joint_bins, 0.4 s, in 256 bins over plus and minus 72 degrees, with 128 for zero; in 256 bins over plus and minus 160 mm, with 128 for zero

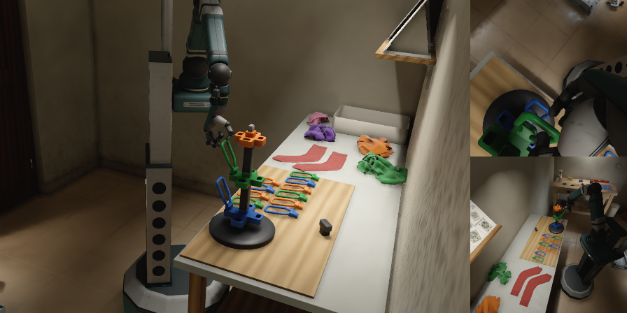R joints 87 28 104 38 129, 109 -550 1178, 50 -48 -72, -64 35 -68, 15, tips 17 26 107, 17 68 108, 6 43 73. Torso joints 848. Base. Camera -153 -1931 1727, 20 90 -39, 98 -18 7

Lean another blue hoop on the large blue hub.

129 124 131 130 127 38 128 128 128 128 128 128 128 128 128 128 128 128 128
